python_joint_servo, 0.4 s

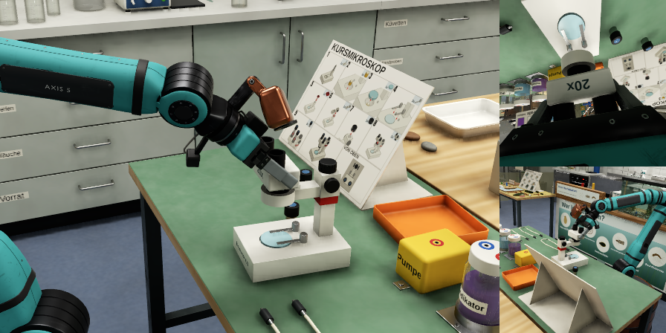R joints 45 -31 131 19 36 -26, 401 -276 193, 64 -36 -68, 49 87 0, 92. Camera -392 -940 685, 66 61 -43, 69 -73 1
arm.servo_j([0.781, -0.549, 2.286, 0.340, 0.620, -0.459])
arm.gripper.move(0.092)

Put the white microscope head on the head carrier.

arm.servo_j([0.779, -0.546, 2.305, 0.348, 0.600, -0.469])
arm.gripper.move(0.082)
